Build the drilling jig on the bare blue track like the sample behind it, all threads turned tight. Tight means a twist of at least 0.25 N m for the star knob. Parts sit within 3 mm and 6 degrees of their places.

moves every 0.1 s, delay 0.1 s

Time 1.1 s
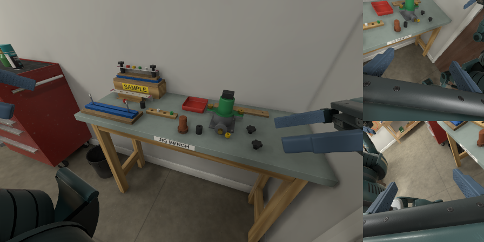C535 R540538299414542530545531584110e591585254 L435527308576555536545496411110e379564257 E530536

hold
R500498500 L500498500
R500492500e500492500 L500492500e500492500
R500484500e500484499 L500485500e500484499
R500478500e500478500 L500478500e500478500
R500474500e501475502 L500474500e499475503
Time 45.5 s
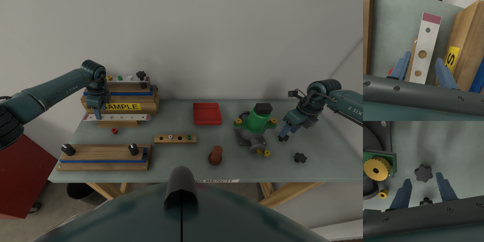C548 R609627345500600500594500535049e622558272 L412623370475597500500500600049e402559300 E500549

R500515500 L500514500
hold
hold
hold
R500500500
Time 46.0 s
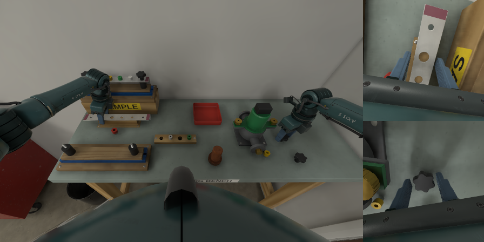C548 R609633345500600500594500535049e621560273 L412629370475597500500500600049e404562300 E500549

R500500500500500500460 L500500500500500500460
R500500500500500500460 L500500500500500500460
R500500500500500500460 L500500500500500500460
R500500500500500500464 L500500500500500500461
R500499500 L500499500
R499488500 L500488500
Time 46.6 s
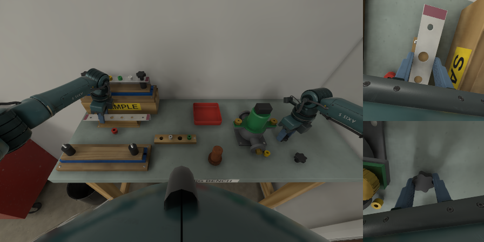C548 R609633345500600500594500535035e621560273 L412629370475597500500500600038e404562300 E500549

R498474499 L500473500
R493463493500499500500 L501461498
R486458486500497500500e512480488 L501457494
R480456481500495500500 L500461480
R476457478500494500500 L500469463
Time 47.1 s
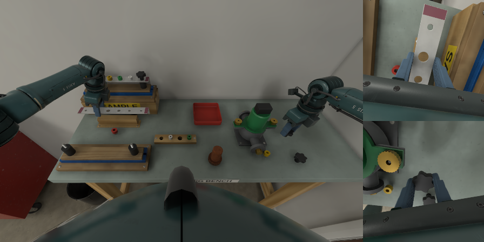C548 R606619342500600500593500537035e625554269 L413615369475597500500500600038e400556299 E500549

R473459477500493500500 L500480450499500499500
R470460477499493500500 L500487445
R464465480499493501500 L500494444499500499500
R458471484499492501500 L500500445
R452482491500492500500 L500510458e481496473
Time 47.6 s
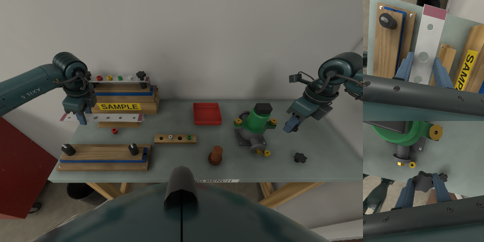C548 R591598331500600501588499548035e628548265 L412604345475597501501499600038e382553283 E500549

R448492498500492500500 L500520477499500499500
R455501503499493500500 L501517492
R467504504500495501500 L501508498
R482504503500498501500
R493502500
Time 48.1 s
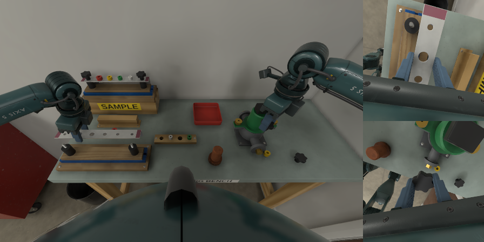C548 R567594329500600500581500559035e621551277 L412610333475597500501500600038e377553275 E500549

hold
hold
L500501491
L500502482500500500500
L500503480500500501500
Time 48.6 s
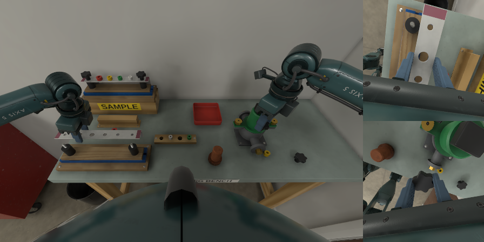C548 R565594329500600500581500559035e620551278 L412610332475597500501500600038e376553274 E500549

L501502484
L501501491
L500500496
L500500499
hold
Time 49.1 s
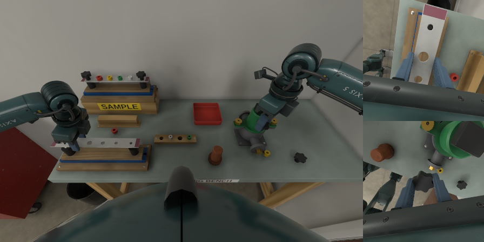C548 R565594329500600500581500559035e620551279 L412611325474597500501500600038e374552270 E500549

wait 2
L500501500
L500503500
L500505500
L500505500
L500505500
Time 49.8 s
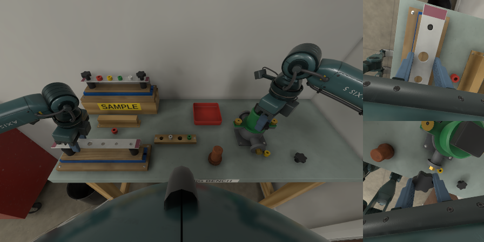C548 R565594329500600500581500559035e620551279 L412613325474597500501500600038e374553270 E500549

L500505500
L500506500
L500506500
L501505500501500500500
L501505500
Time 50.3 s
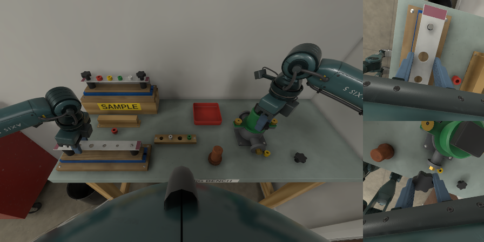C548 R565594329500600500581500559035e620551279 L411616325474597500500500600038e374554270 E500549

L501505500
L500505500
L500504500
L500499500
hold
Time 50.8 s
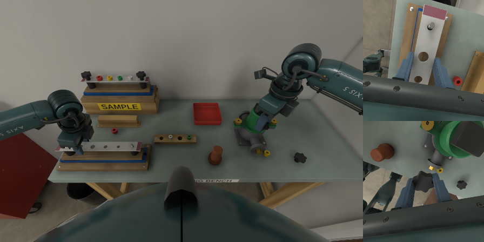C548 R565594329500600500581500559035e620552279 L412618325474597501500499600038e374555271 E500549

hold
hold
hold
L500500500
L500500500500500500512
hold
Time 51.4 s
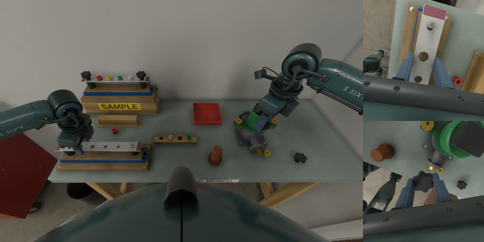C548 R565594329500600500581500559035e620551279 L412618325474597501500499600038e375555270 E500549

L500500500
hold
L500496500
L500482500
L500470500499502500508
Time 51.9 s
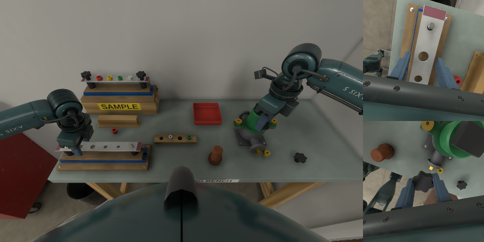C548 R565594329500600500581500559035e620551279 L412616325474597501500499600050e375554270 E500549

L500468500498508499500
L500473501498513498510
L500481501498512498500
L501488501499508498500
L501495500
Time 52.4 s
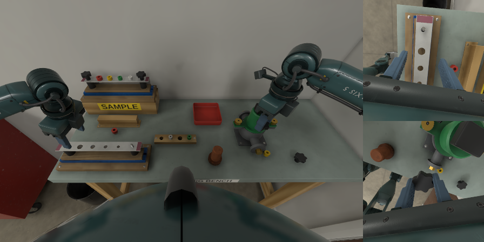C548 R565594329500600500581500559035e620551279 L412602325476597502517502599062e373550269 E500549

L500498500500501500500
hold
hold
B500501501
B500504505
B500509511
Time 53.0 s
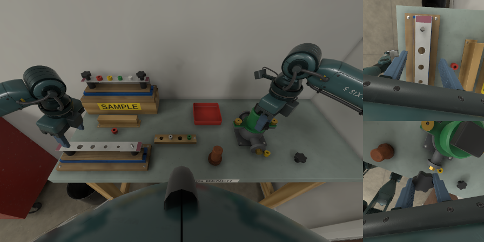C548 R565594329500600500581500559035e620551279 L412601325477597503519502598062e373549269 E500549

B499515518
B499520524
B499525530
B499529535
B498533538
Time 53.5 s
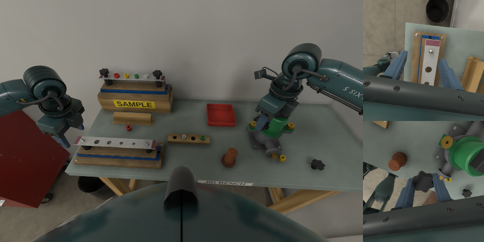C548 R565594329500600500581500559035e620551279 L412601325477597503519502598062e373549269 E500549

B498535541
B498536543
B498536544
B498536543
B498534541
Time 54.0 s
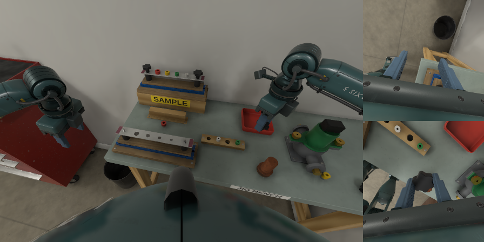C548 R565594329500600500581500559035e620551279 L412602325477597503519502598062e373549269 E500549

B498531538
B498528534
B499524529
B499519523
B500514517
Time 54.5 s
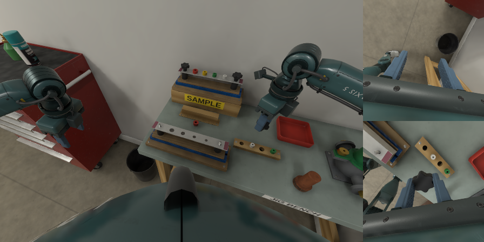C548 R565594329500600500581500559035e620551279 L412602325477597503519502598062e373549269 E500549

B500509510
hold
hold
hold
hold
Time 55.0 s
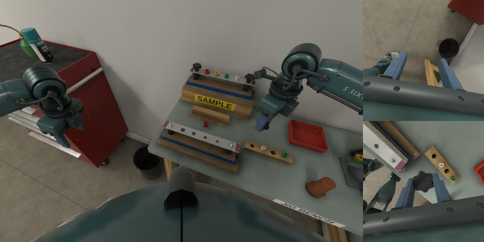C548 R565594329500600500581500559035e620551279 L412602325477597503519502598062e373549269 E500549

hold
hold
hold
R487500503
R472500506
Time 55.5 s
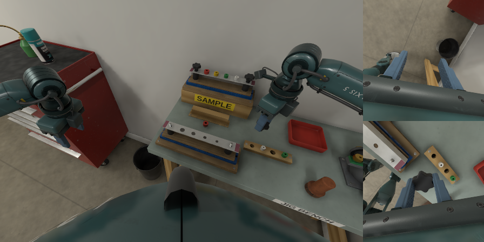C548 R565594329500600500581500559035e620551279 L412601325477597503519502598062e373549269 E500549

R459500508
R451501510
R448501511
R448501511e465494531
R449501510e463491529
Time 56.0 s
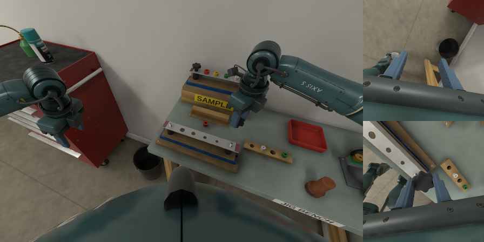C548 R544594334500600499580500559035e606555293 L412601325477597503519502598062e373549269 E500549

R449501510
R448502510
R448503511
R449504511
R449505510
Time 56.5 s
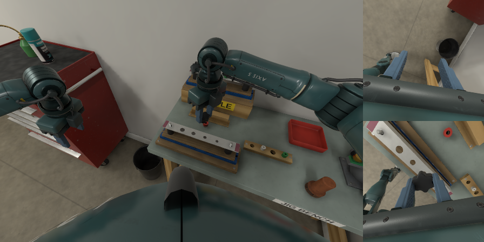C548 R516595339500600499580500559035e583553307 L412601325477597503519502598062e373549269 E500549

R450507510
R454510509
R469516506501499501500
R486520503
R497514501
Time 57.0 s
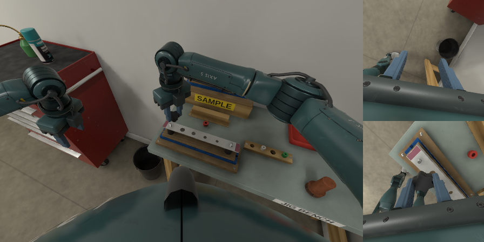C548 R493600344500600500580500560035e560553312 L412601325477597503519502598062e373549269 E500549

hold
hold
hold
R500501501
R499502503499500499500
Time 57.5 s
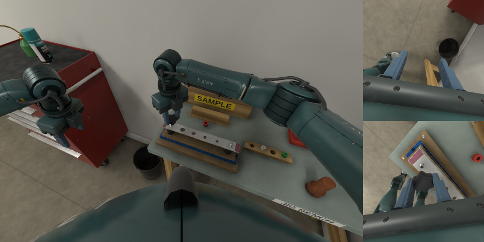C548 R491604345500600500580500560035e559555311 L412601325477597503519502598062e373549269 E500549

R497503503
R497503503499500499500
R497503503
R497503503499500499500
R497503504
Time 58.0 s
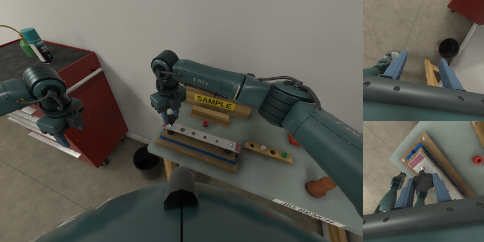C548 R490605346501600499580500560035e556555312 L412601325477597503519502598062e373549269 E500549

R497503504
R498504503
R500505501
R500506500
R500506500
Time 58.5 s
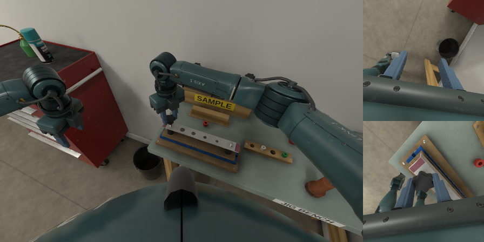C548 R489607348502600498580500560035e554555311 L412601325477597503519502598062e373549269 E500549

R500506500499500499500
R500505500
R500505500
R500504500500500500500
R500503500
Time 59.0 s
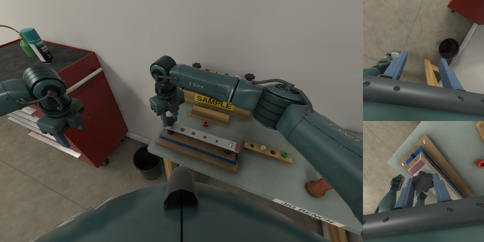C548 R489610348502600497580500560035e553556311 L412601325477597503519502598062e373549269 E500549

hold
hold
R500500501
hold
hold
hold
R500500500
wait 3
R500500500500500500514
hold
hold
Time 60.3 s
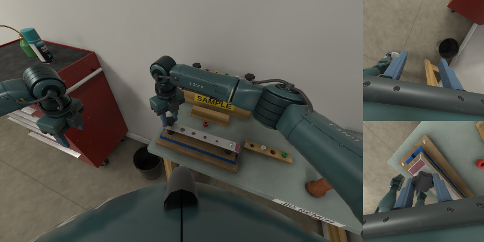C548 R489610348502600497580500560041e553556311 L412601325477597503519502598062e373549269 E500549

hold
R500498500
R501488500
R506480500500502500503
R517480501500507500500
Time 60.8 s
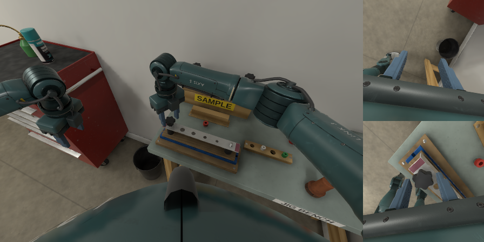C548 R489607348502600497580500560049e553555311 L412601325477597503519502598062e373549269 E500549

R529486500500512500504
R537492500501515500500
R541496500501516500504
R542498500500516500500
R540499500500516500500
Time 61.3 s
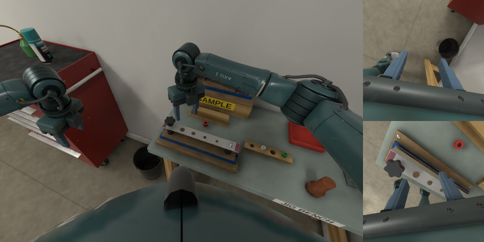C548 R507601348501600498592500539060e569554311 L412601325477597503519502598062e373549269 E500549

R532499500500513499500
R521499500500508499500
R510499499500504500500
R503500499500501500503
hold
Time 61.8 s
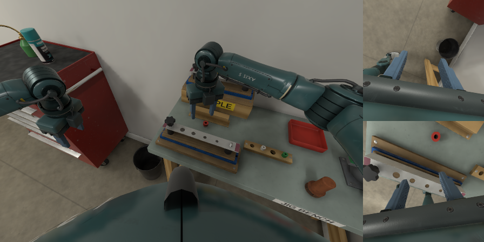C548 R519600347501600498597500523060e582554308 L412601325477597503519502598062e373549269 E500549

hold
R500500501
hold
hold
hold
B500499495
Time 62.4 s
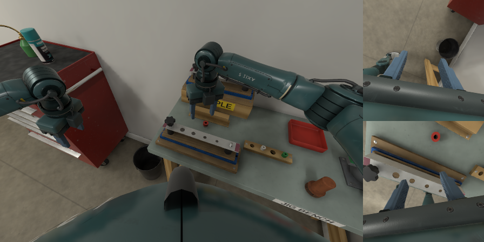C548 R519601348501600498597499523063e581554308 L412601325477597503519502598062e373549269 E500549

B499496483
B498491467
B497487452
B496484440
B495482433
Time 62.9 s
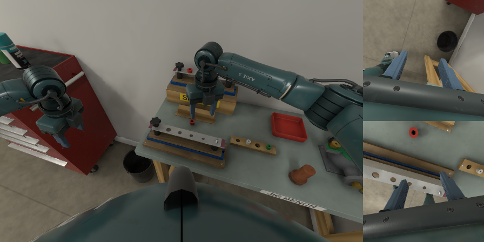C548 R519601348501600498597499523063e579554310 L412601325477597503519502598062e371549266 E500549

B495481431
B495482433
B496484439
B497487450
B498491464
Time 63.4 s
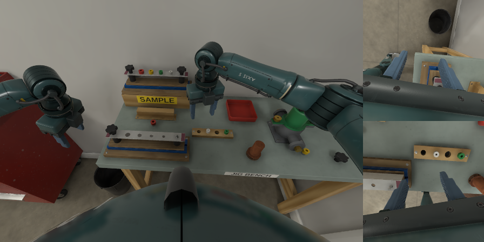C548 R519601348501600498597500523063e579554309 L412601325477597502519502598062e371549267 E500549

B499495481
hold
hold
hold
hold
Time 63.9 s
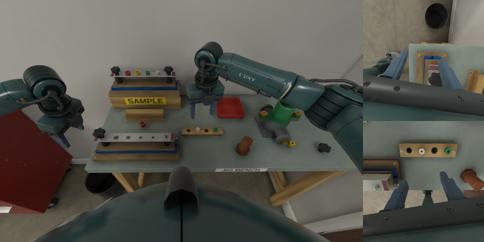C548 R519601347501600498597499523063e582554307 L412601325477597503518502598062e373549269 E500549

hold
R514500498 L506497504499504498500
R530500496 L513494508499508495500
R544501494500499500500 L520491511498511492500
R550502493 L524489513497513490500
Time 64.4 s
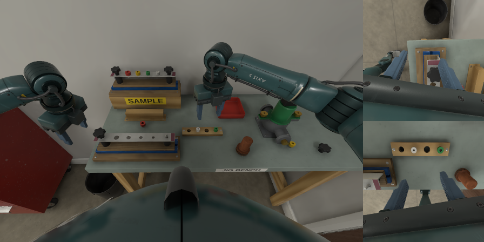C548 R527601346501600498597499523063e587554305 L415600327482598503526502596062e374549270 E500549

R553502493500499500500 L524489514497514490500
R553502493 L523489513498514490500
R553503493500499500500 L518492510498511492500
R553504493 L512494507499507495500
R553505493500499500500 L506497504500504498500
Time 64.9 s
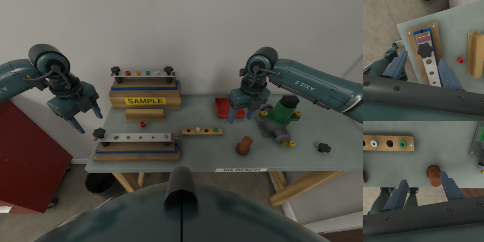C548 R556602342501600499597499525063e608553292 L427594333499600500548500588062e377550277 E500549

R552505493
R552506493500499500500
R552507493
R553507493500499500500
R552507493500499500500
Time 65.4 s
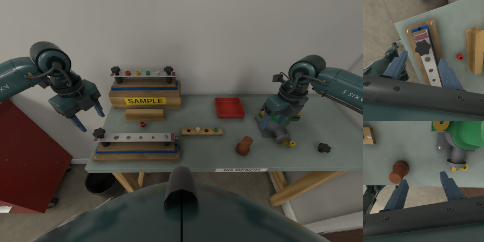C548 R584605338500600499596500526063e622551276 L428594334500600501550500587062e378550278 E500549

R552508493500499500500
R552509493
R552510493500499500500
R552510493
R552511493500499500500
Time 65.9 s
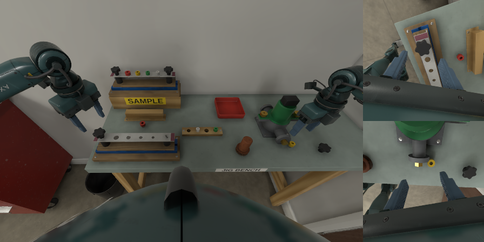C548 R612610335500600499596500528063e629548263 L428594334500600501550500587062e378550278 E500549

R551512493
R551512493500499500500
R549511493
R540510494
R528508496501499500500
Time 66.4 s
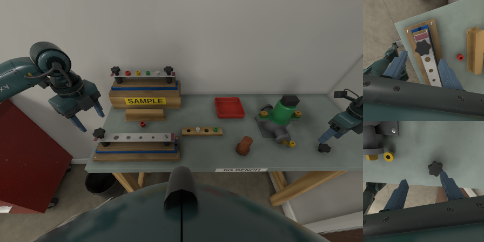C548 R639616331500600499596500529063e631547257 L428594334500600501550500587062e378550278 E500549

R515504499
hold
hold
hold
hold
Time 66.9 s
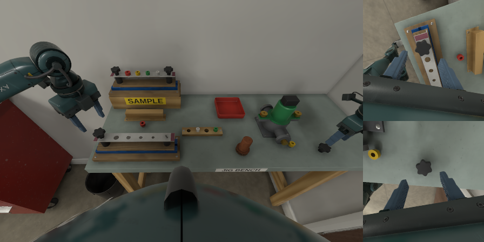C548 R644618330500600500595500530063e631548257 L428594334500600501550500587062e378550278 E500549

hold
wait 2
R500512501500501500491 L500512499499500500492
R500524502500502500486 L500524499499500500487
R500530503499502500500 L499529500
R500528502 L499528499
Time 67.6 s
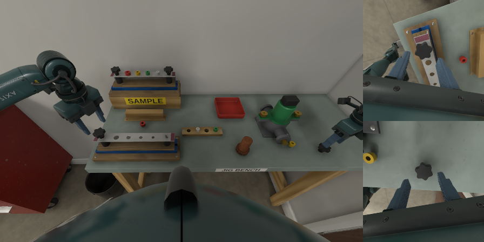C548 R644624331500600500596500529050e630549259 L428600334500600500550501587049e378552278 E500549

R500523501500501500500 L499523499
R501517500 L500516500
R500509500 L500509500
hold
hold
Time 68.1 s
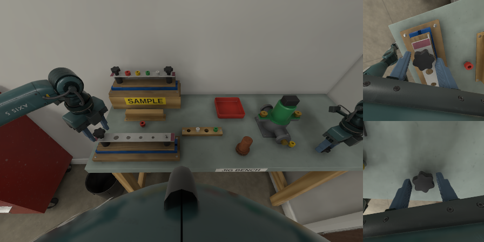C548 R644633331500600500596500527049e628554262 L427609334500600500550500587049e378555277 E500549

hold
R500500500500500500460 L501500500500500500460
R500500500500500500460 L501500500500500500460
R500500500500500500460 L500500500500500500460
R500500500500500500461 L500500500500500500464
hold
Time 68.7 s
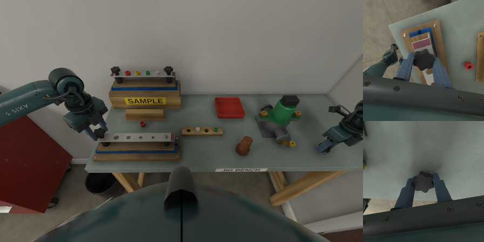C548 R644633331500600500596500527036e628554262 L428609334500600500550500587035e378555277 E500549

hold
R500497500
R499486500
R496473500500499500500
R484470501500494500500
R472473501500488500500e505486493
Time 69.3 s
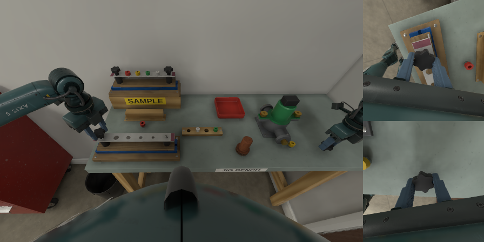C548 R644628331500600500596500528035e629551260 L428609334500600500550500587035e378555277 E500549

R461479502500484500500
R455483502500482500500
R452485502500481500500
R452484502500482501500
R452484501499482501500
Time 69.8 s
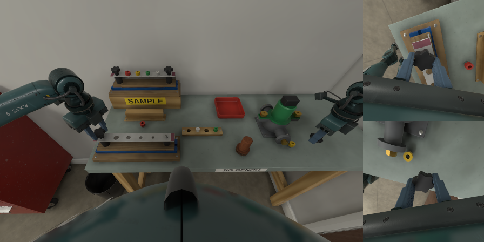C548 R623616332501600500584499554035e631547258 L428609334500600500550500587035e378555277 E500549

R452485501499481500500
R452485502500481500500
R451485502500481501500
R451486502500482501500
R451487502500482500500
